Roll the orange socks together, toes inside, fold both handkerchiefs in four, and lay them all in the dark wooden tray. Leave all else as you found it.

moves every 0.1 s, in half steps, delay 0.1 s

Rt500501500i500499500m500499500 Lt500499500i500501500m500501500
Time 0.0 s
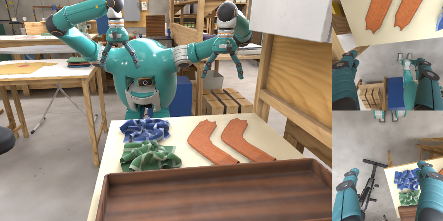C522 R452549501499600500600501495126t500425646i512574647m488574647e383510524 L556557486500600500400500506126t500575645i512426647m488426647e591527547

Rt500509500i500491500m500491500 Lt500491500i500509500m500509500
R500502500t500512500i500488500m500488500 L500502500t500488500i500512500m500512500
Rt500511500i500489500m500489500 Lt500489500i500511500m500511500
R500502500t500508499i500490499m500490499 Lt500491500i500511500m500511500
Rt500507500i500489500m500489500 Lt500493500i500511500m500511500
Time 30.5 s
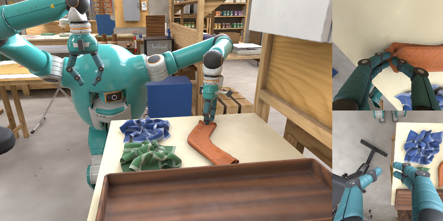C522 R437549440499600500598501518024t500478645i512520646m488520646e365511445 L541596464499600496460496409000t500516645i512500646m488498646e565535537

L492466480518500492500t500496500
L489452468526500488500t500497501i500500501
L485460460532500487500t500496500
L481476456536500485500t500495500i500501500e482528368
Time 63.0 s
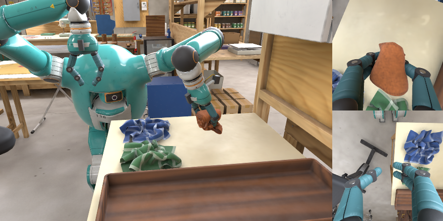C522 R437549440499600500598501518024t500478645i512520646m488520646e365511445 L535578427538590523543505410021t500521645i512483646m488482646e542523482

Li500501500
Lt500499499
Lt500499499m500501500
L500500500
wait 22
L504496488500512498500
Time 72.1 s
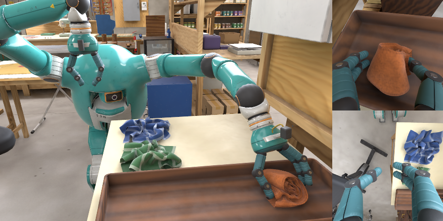C522 R437549440499600500598501518024t500478645i512520646m488520646e365511445 L572594365528575440405511470084t500551646i512450646m488450647e544545474

L498476510
L496462516e508468514
L494452520e512468520
L494448520e512472522
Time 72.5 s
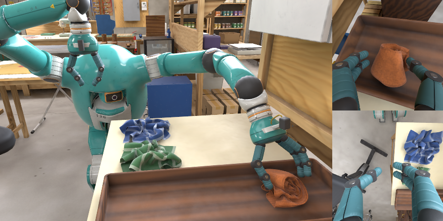C522 R437549440499600500598501518024t500478645i512520646m488520646e365511445 L571586368528575439405511470084t500551646i512450646m488450647e546540478

L496454518e510476520
L498468512e504480514
L496480506e502490506
hold
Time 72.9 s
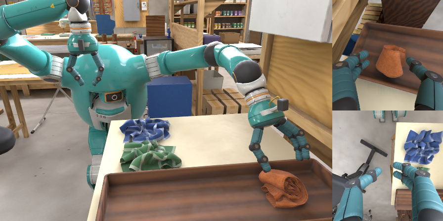C522 R437549440499600500598501518024t500478645i512520646m488520646e365511445 L570579371528575439405511470084t500551646i512450646m488450647e547536481

hold
hold
L500500500
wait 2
R510514492500502500500 L488492512506504502500t500491500i500508500m500507500
R524532482500506500500 L472482525512506506500t500487500i500512500m500511500
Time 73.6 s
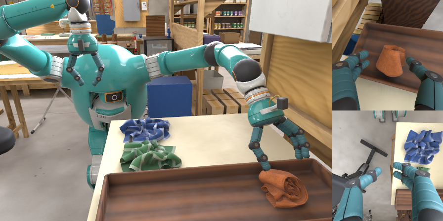C522 R438550439499600500598501518024t500478645i512520646m488520646e365511445 L569578372527576441405511472082t500550646i512451646m488451647e548536481

R541554471500510500500 L453468543518510512500i500512500m500511500
R553570461500514500500 L437460557524516514500i500512500m500511500
R559580457500516500500e550532481 L431456565528518517500t500495500i500512500m500512500
R561582455498516498500e554534483 L425460565530518517500t500489500i500512500m500512500
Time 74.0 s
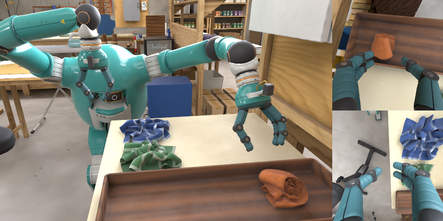C522 R448564431499600500600501508024t500478645i512520646m488520646e375517441 L556571384513586451402506483056t500538646i512465647m488465647e549530486

R563580455498514498500e558538485 L419474563530516513500t500488500i500512500m500513500
R563576457500512498500e562542487 L413492556528516509500t500488500i500505500m500506500
R565564461500508498500e564536495 L409508550528516505500t500494499i500505500m500506499
R561552469498504500500 L405518548528516503500t500498499i500501500m500502499
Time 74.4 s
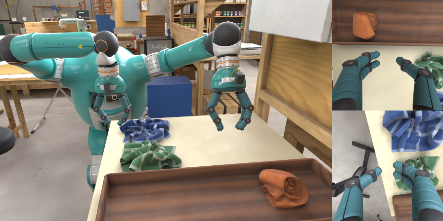C522 R462580422500600501600500499024t500478645i512520646m488520646e389526438 L537568397503595469400501496034t500526646i512475647m488475647e548526487

R542532481498502500500 L403522548528516501500t500492498i500507499m500508498
R522514490 L403524546526516500500t500498500i500502500m500502500e478486482
R506504496 L403524546526516500500t500492498i500506498m500506499
L407526548526516500500t500502501i500499501m500498501
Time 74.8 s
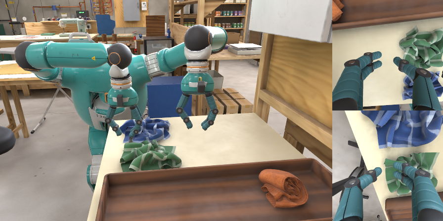C522 R468585419500600500600500498024t500478645i512520646m488520646e396529439 L516573408500599488400501508025t500521645i512479646m488480646e544524483

R500500500 L425538551520514500500
L443548549514510500500i500498501
L469546541508504502500i500499500
L487538530
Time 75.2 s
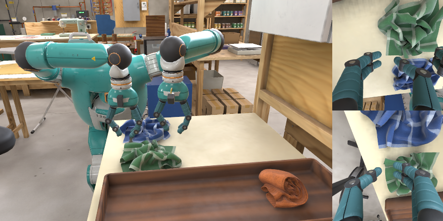C522 R468585419500600500600500498024t500478645i512520646m488520646e395529438 L504582418500600499401500516028t500523645i512478647m488478647e543525482

L498522516502500500500
hold
hold
L500500500
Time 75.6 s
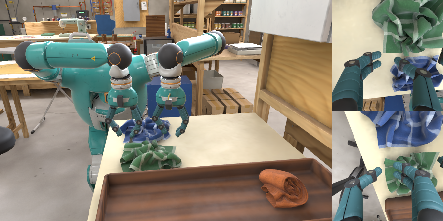C522 R468585419500600500600500498024t500478645i512520646m488520646e395529438 L503585420500600500401500516028t500523645i512478647m488478647e545526483

R500502500 L500502500
R502510500 L500510498
R502522502500502500500 L500522496
R504536502 L500536494
R504546502500502500500 L500544494500502500500
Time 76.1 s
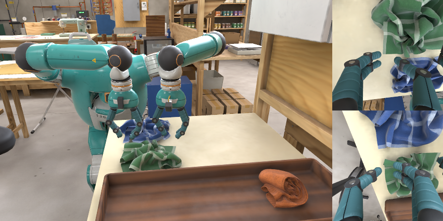C522 R468588419500600500600500497024t500478645i512520646m488520646e396531438 L503588420500600500401500516028t500523645i512478647m488478647e545528482

R504544502 L500544496e500510494
R502534502 L498534498
R500522500 L498522498
R500516500 L500514500
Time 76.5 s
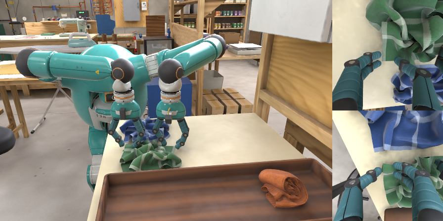C522 R469596420500600500600500497024t500478645i512520646m488520646e396535437 L503597419500600500401500517028t500523645i512478647m488478647e544530480

L502506500
hold
L502506500500500500500
Rm500502501
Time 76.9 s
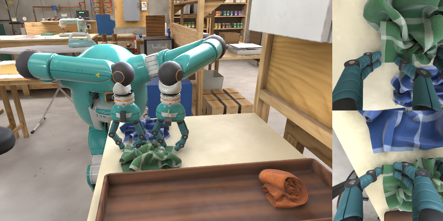C522 R469597420500600500600500497024t500478645i512520646m488519646e396535436 L503597419500600500401500517028t500523645i512478646m488478647e545530480

hold
R500506500
R500508500
Rm500503502
Lt500501501
hold
Rm500504502
Rt500504500i500497500m500499501 Lt500497500i500504500m500504500
Rt500505500i500496500m500497501 Lt500495500i500505500m500505500
hold
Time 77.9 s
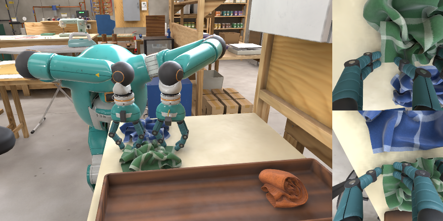C522 R469597420501600499600499497022t500479645i512519646m488519646e396535436 L503597419500600500401500517026t500522645i512479647m488479647e545530481

Rt500505500i500496500m500496500 Lt500495500i500505500m500505500
Rt500505500i500496500m500496500 Lt500496500i500505500m500505500
Ri500496500 Lt500496500i500505500m500505500
R498508498t500505500i500496500m500497501 Lt500496500i500505500m500505500
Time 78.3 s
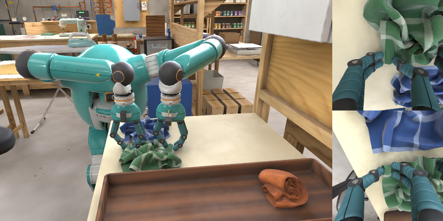C522 R469597420500600499600500497012t500485645i512514646m488515646e396535436 L503597419500600500401500517015t500516645i512485647m488484647e545530481

Rt500505500i500496500m500497501 Lt500496500i500505500m500505500
Rt500505500i500496500m500497501 Lt500496501i500505500m500505500
Rt500505500i500496500m500496501 Lt500496501i500505500m500505500
Rt500505500i500495500 Lt500496501i500505500m500505500
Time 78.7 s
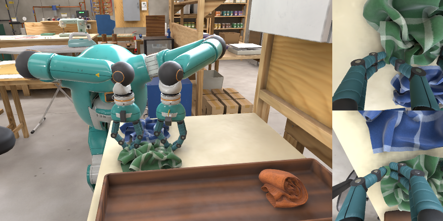C522 R469597420500600499600500497005t500489646i512511647m488511646e396535436 L503597419500600500401500517004t500511645i512491647m488490647e545530481

Rt500506499i500495500m500496500 Lt500495500i500505500m500505500
Rt500502499i500494500m500501500 Lt500495500i500505500m500505500
Ri500493499 Lt500495500i500506500m500505500
Ri500492499 Lt500501500i500506499m500506499
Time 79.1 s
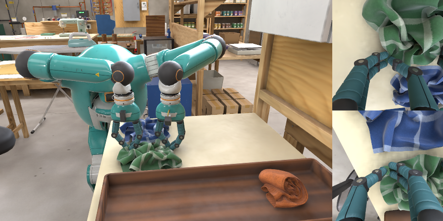C522 R469597420501600499600499497004t500489646i512509648m488511647e396535436 L503597419500600500401500517000t500507646i512494648m488494648e545530481

Ri500492499 Lt500496498i500504498m500504498
Ri500494499 Lt500490496i500508496m500508496
Rt500507497i500493497m500496499 Lt500485494i500511495m500511495
Rt500512495i500490495m500492497 Lt500485493i500512494
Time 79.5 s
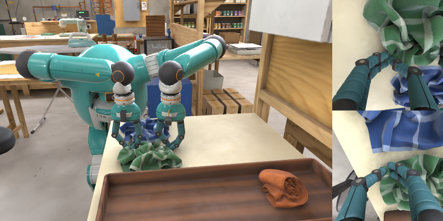C522 R470597420501600500600499497003t500489646i512507648m488512647e396535436 L503597419500600500401500517000t500507646i512495647m488495647e545530481

Rt500515493i500488494m500489496
R498506500 L502506500
R498494500 L502496500m500511495
R498480498 L502482500
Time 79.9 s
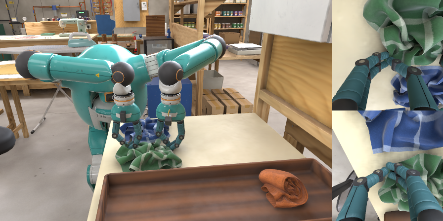C522 R469597420500600500600500497000t500494644i512504646m488506645e396535436 L503597419500600500401500517000t500506645i512495647m488495647e545530481

R500458498 L500458498
R500444500e502468512 L500442500
R500450502 L500450500
R500464500 L500468500
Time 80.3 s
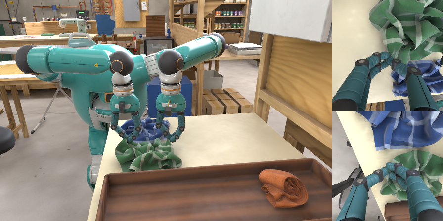C522 R469587420500600500600500497000t500494644i512504646m488506645e396530438 L503587419500600500401500517000t500506645i512495647m488495647e544527482

R500482500 L498484500
R500496500 L500494500
L500500500
hold
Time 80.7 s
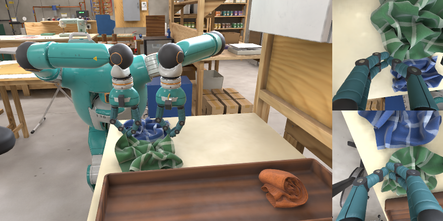C522 R469585420500600500600500497000t500494644i512504646m488506645e396529439 L503585419500600500401500517000t500506645i512495647m488496647e544527482

hold
hold
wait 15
R496488502496502498500t500513493i500488494m500493497 L506484506496492502500t500484492i500514494m500513494
R492474504492502496500t500516492i500486493m500491496 L516466512492484504500t500481490i500516492m500515492e517482532
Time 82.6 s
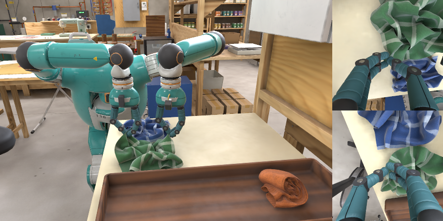C522 R469584420500600499600500496000t500494644i512504646m488506645e395529439 L504584419500600499401500514000t500506645i512495647m488496647e545526483

R488452508486500492500 L526442522486474508500i500517492m500516492
R484438510480500490500i500485493 L531422529480464510500
R480430512478502488500m500490496 L535412533478460512500
R482428514478504488500t500516491e452450517 L535410533478460512500e539504569
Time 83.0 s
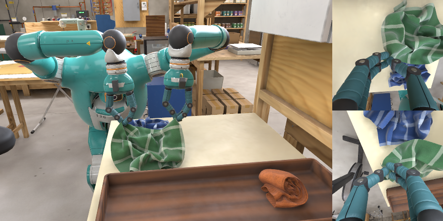C522 R466572421508599486600492496000t500495644i512504647m488506645e387520440 L510568424494599485401493491000t500505645i512495647m488496647e552523496

R484424516478506486500e456448521 L535408533476462514500e535514561
R488426520480512486500e464464517 L531408533478468514500e527512554
R492424524480516484500e472482509 L525406532478472514500e521508546
R493426528480520482500e480488506 L521408530478478514500
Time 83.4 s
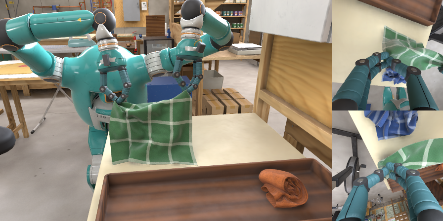C522 R463556425517594469597479490000t500495644i512504647m488506645e379512444 L517548431490593466407479469000t500505645i512495647m488496647e559525508

R496432526482520482500e486488506 L521416528480480512500
R496450520486518484500e494496502 L520432522484482512500e510506524
R498488504494512490500e496510494 L514476506490488510500
R500528484502506496500 L510524486500494506500
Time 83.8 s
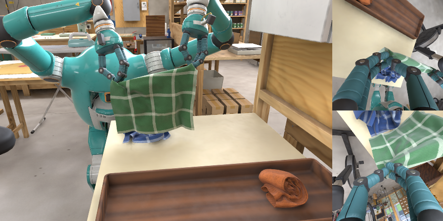C522 R462545429523587457592467481000t500495644i512504647m488506645e376512444 L521534436487587453414467461000t500505645i512495647m488496647e561526514

R505556464506502500500 L507552464506498502500
R505568448506500502500 L507564448508500500500
R507568434506500502500 L509566434506502498500
R507566424506500504500 L511566426504502496500
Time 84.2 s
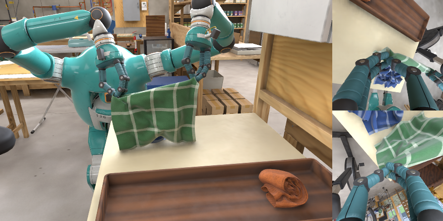C522 R464558419522589461592468479000t500495644i512504647m488506645e377520439 L522547425487589457415468459000t500505645i512495647m488496647e560529509

R507566418504498504500e512540482 L509564420504502496500
R510564416502498504500e516536486 L509562418504500496500
R507562418502500504500m500490495 L509562418504500496500e477506444
R507560424502500504500 L509558424
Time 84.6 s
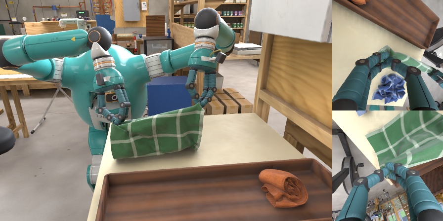C522 R466574399519591464594472478000t500495644i512504647m488506645e381529436 L524562406489592461413472458000t500505645i512495647m488496647e556531497

R505546440 L509542440500500498500
R503530460500500502500 L507530460500500498500
R500512480 L504514482500500498500
R500504494 L502502496
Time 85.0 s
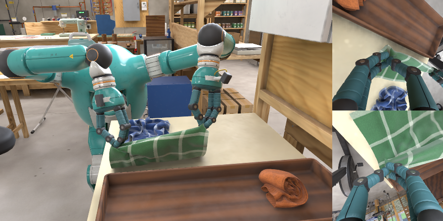C522 R467579392518592465594473479000t500495644i512504647m488506645e384534434 L525568398490592462413473458000t500505645i512495647m488496647e553532490

hold
hold
hold
R502496488504498502500 L504504490504500500500
R504494480508496504500 L504508486508502498500
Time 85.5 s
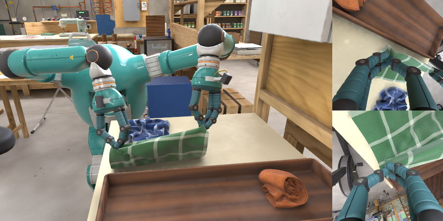C522 R467579391518592466594474479000t500495644i512504647m488506645e385534434 L526568398490592463413474458000t500505645i512495647m488497647e552532489

R504496488514492506500 L502516498514506496500
R502500504518488508500 L500520520520510494500
R497510528522484512500 L495526546524512492500
R495522548522484514500 L493534566526514492500
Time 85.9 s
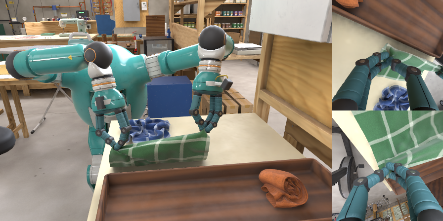C522 R467580392514597479597483485000t500495644i512504647m488506645e391536435 L525573402492597476409483461000t500505645i512495647m488497647e550533486

R493532552520484514500 L491544570524518490500
R495538550520482514500 L491552566522520490500
R495536542518482514500 L493554556520518492500
R497532532514484512500 L493554546518514492500e506506506
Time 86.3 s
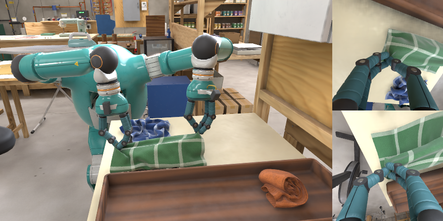C522 R466586402506600493600493494000t500495644i512504647m488506645e394539435 L524582415496600491405494471000t500505645i512495647m488497647e553535489

R498530526510488510500 L495550534512512494500
R498530518506492506500e504508500 L498544522508508496500
R498526510 L498534514
R498516504 L498522506
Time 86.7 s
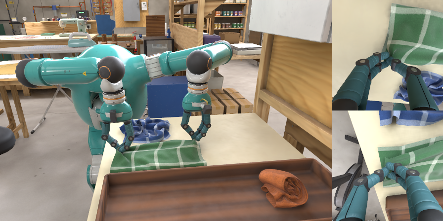C522 R465593408500600500600500503000t500495644i512504646m488506645e395541435 L523592422500600500403500478000t500505645i512495647m488497647e554537490

R498508500 L500508502
R500504500500500502500
hold
hold
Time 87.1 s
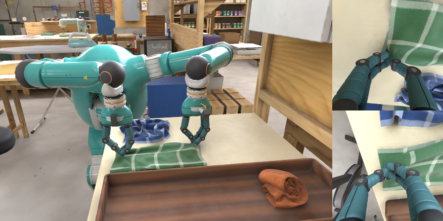C522 R465594408500600500600500503000t500495644i512504646m488506645e395542435 L523594422500600500403500477000t500505645i512495647m488497647e555537490

L500500500
hold
R498500504
R496500508
R496500510
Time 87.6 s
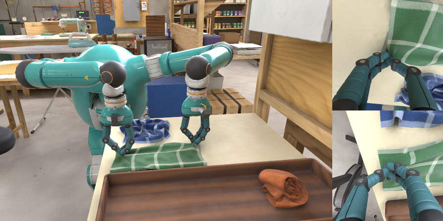C522 R465594409500600500600500503000t500495644i512504646m488506645e395542434 L523594422500600500403500477000t500505645i512495647m488497647e555537490

R496500508
hold
R498500502
hold
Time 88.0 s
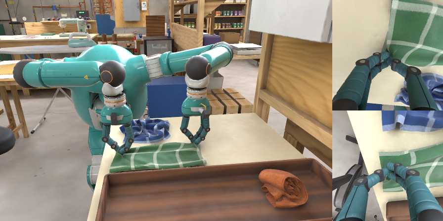C522 R464594410500600500600500503000t500495644i512504646m488506645e393542434 L523594422500600500403500477000t500505645i512495647m488497647e555538490

hold
Rt500515492 Li500516492m500514493
Rt500508495i500493495m500496497 Lt500490494i500508495m500507496
Rt500494500i500506499m500506501 Lt500506499i500493498m500492499
Rt500485501i500516500m500513501 Lt500518500i500483499m500482500
Rt500482502i500517501m500514502 Lt500520501i500481500m500480501
Ri500514501 Lm500484501
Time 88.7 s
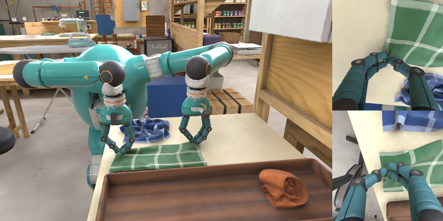C522 R464594410500600500600500502014t500484645i512515646m488516646e393542434 L523594422500600500403500477017t500518645i512484646m488484646e555538490

Rt500494501i500506501m500505501 Lt500507500i500493500m500493500
Rt500499500m500501500 Lt500501500i500498500
R502498500 L500498500
R502490500 L500490500
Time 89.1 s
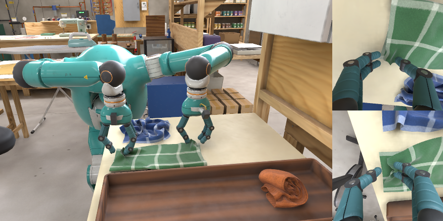C522 R464594410500600500600500502026t500478645i512521647m488521647e394542434 L523594422500600500403500477031t500525645i512477646m488477646e555537490

R500478502 L498480500
R498466506500492498500 L492468496500502500500
R496458512500480498500 L482462488
R490460526500456500500 L458470473500504498500
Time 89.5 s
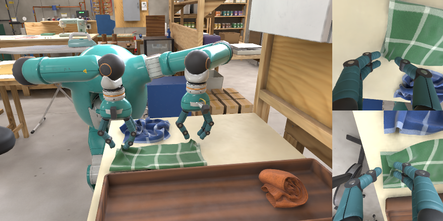C522 R464588411500600500600500510025t500478645i512521647m488520646e393539435 L521588421500600500402500478030t500524645i512477646m488477646e553536489

R485466542500434500500e476478500 L435482459500508498500e457486447
R481470552500418500500 L421490451500508500500
R479472556500412500500 L417492448500508500500
R481474558500408502500 L421494453500508500500
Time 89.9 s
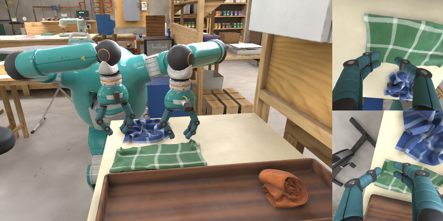C522 R460580423501600500573500568025t500478645i512521647m488520646e387536434 L503585410500600501401500485030t500524645i512477646m488477646e542534476

R481474558500408502500e478490500 L433494461498508500500
R483476558500408500500e478492500 L460498475
R485478560500408500500e488494500 L482500488
R495494560500410502500e498508498
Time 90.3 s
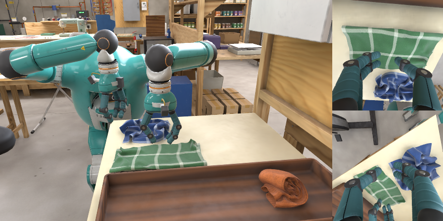C522 R456576434500600499521500598025t500478645i512521647m488520646e383534434 L495584406500600500401500488030t500524645i512477646m488477646e534534469

R505506562500408500500e510510498
R511518564502408500500e518514498
R515520566502408500500e524512500
R517522566500408500500e526500504
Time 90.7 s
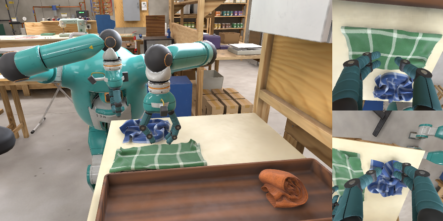C522 R459579450500600500446500584025t500478645i512521647m488520646e386537434 L495584406500600500401500487030t500524645i512477646m488477646e534534469

R517522564500408500500e526502504
R517522564500410500500e532508505
R515522560500416500500
R511516548500434500500
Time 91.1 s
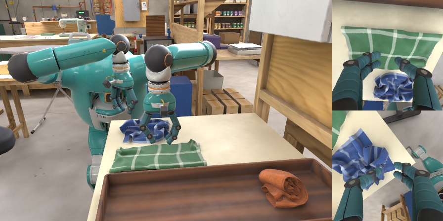C522 R462584463500600500406500535025t500478645i512521647m488520646e392538435 L495584406500600500401500487030t500524645i512477646m488477646e534534469

R507512532500454500500 L500500500
R504506514500476500500
R502502504
hold
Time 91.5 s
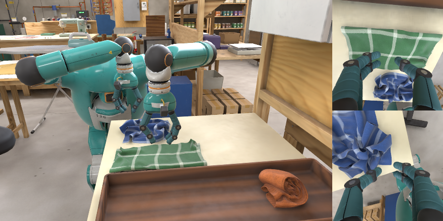C522 R463585466500600500402500520025t500478645i512521647m488520646e395540435 L495584406500600500401500487030t500524645i512477646m488477646e534534469

R500500500
L498502500t500505500i500496500m500495500
L496512502500502500500t500506500i500494500m500494500
L492524504i500495500
L490538504500504500500
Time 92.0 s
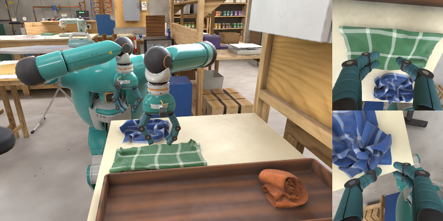C522 R463585466500600500402500520025t500478645i512521647m488520646e395540435 L494586406500600500401500488040t500529645i512472646m488472647e534535469

L488546504
L490544504500502500500
L494536504500502500500
L498524500
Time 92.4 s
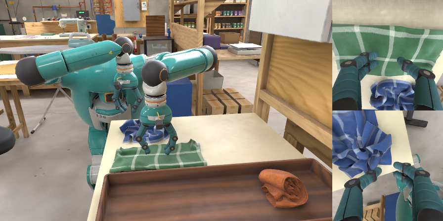C522 R463585466500600500402500521025t500478645i512521647m488520646e395540435 L492596407500600500400500491042t500530645i512471646m488471647e535539468

L500514500
L500506500
L500504500
hold
hold
L500506500
L500508500
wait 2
